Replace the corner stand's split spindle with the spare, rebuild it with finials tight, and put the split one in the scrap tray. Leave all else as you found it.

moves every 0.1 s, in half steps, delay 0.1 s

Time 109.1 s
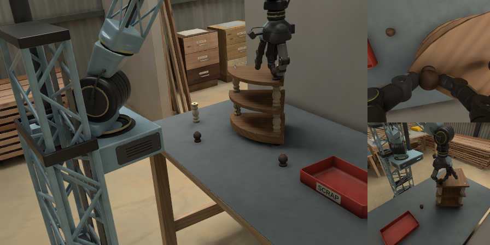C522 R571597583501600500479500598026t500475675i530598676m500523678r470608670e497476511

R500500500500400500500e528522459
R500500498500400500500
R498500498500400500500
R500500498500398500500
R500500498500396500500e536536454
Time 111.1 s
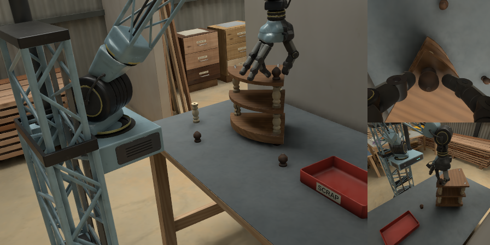C522 R571597583500600501401501489042t500467676i530609670m500531678r470616665e510488493

R500498500500604500500i500510492
R500498500500602500500i500511491r500504496
R498498500500600500500r500503497
R500500502500600500500i500505496
R500500500500600500500e475482535
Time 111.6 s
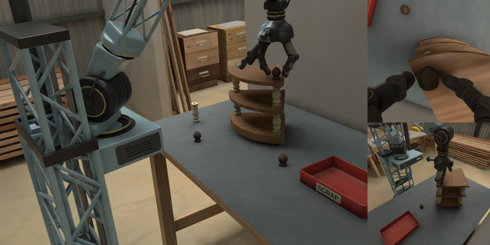C522 R571597583501600500430500571042t500466676i530623658m500532678r470624658e502480505

R500500500500600500500
R500500498500600500500
R500500500500600500500
R500500500498600500500
R500500500498600500500e485490530
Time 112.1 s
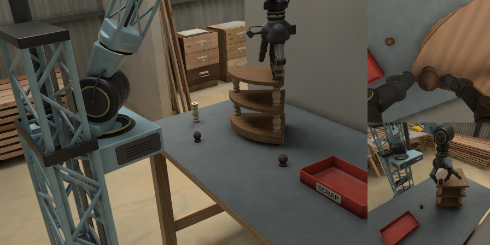C522 R571597583501600500510500599042t500466676i530625657m500532678r470625657e495475514

R500498500500598500500
R500500500500596500500
R500500500500596500500
R500500502500596500500
R500498498500596500500
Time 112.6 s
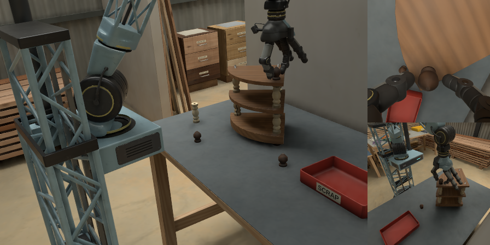C522 R571597583500600500582500557042t500466676i530625657m500532678r470625657e491473521

R500500498500596500500
R500500500498596498500e488496519
R498500500498596500500
R500500500500596500500
R500500500500596500500
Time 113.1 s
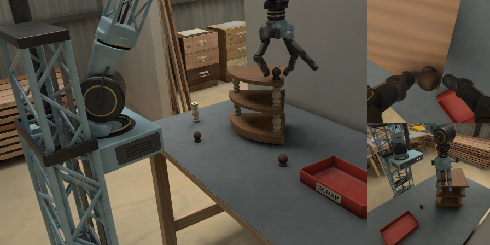C522 R571597583500600500597500476042t500466676i530625657m500532678r470625657e488472527

R500500500500596498500
R500500500500596500500t500501500m500499500
R500500500500596500500t500504499i500499501m500494499r500498502
R500498500500594500500t500501500i500500499m500499500r500501500
R500498500500566498500t500501500
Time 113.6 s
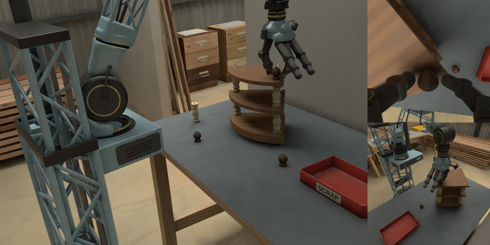C522 R571597583500600501554501416040t500467676i530625657m500530678r470624657e485471533

Ri500501499
R500500500498506500500i500503497m500501500
Ri500503497
Ri500504496
R500500498500498500500
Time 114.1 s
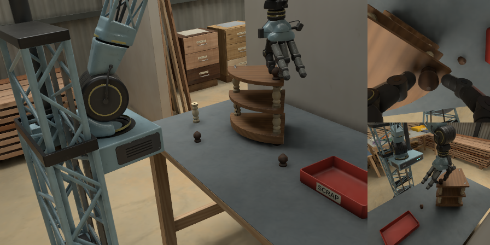C522 R571597583500600500527500404039t500468676i530621661m500530678r470624657e483471535

hold
R500500500
Rt500503500i500504497m500497500
R500502500502500500500t500505500m500495500
R498502498
Rt500505500m500495500
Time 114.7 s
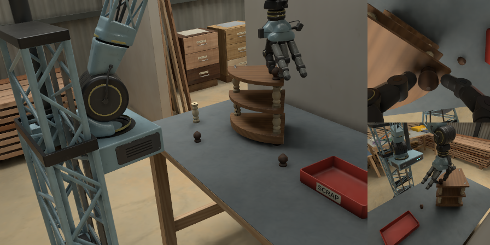C522 R571597583500600500527500404035t500470676i530623658m500528678r470624657e484471535

Rt500499500m500495500
Rt500499500m500495500
R500500500500486500500t500504499i500498501m500494498r500499500e505500491
R500500500500452500500t500510497i500494505m500487495r500496503
R500500500500420500500t500515495i500493506m500481492r500492506
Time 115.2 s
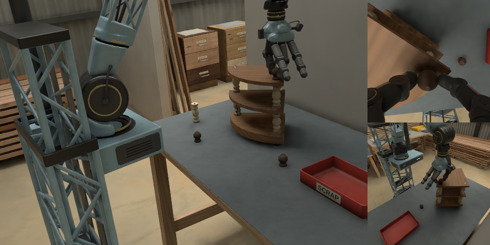C522 R571597583500600501530501405029t500471676i530624657m500523678r470624658e484470534

R500498502500404500500i500492506r500493506
R500498500500402500500t500513496i500492506m500481493r500495504
R500498500500404500500i500492506r500497502
R500498500502404500500i500492505r500497502e513504475
R500498500502404500500i500492505r500497502
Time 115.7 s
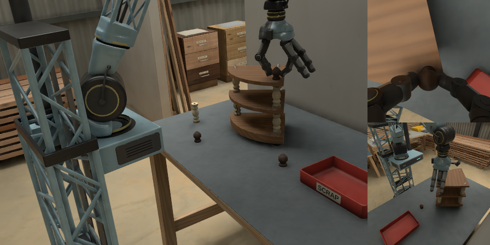C522 R571598583500600500588500453025t500474675i530613666m500523678r470611668e486471530

R500498500500404500500i500492505r500497502
R498498502500404500500i500492505
R498498500500404500500i500492504m500480492
R498498500500404500500e517506470
R498498500500402500500i500495502
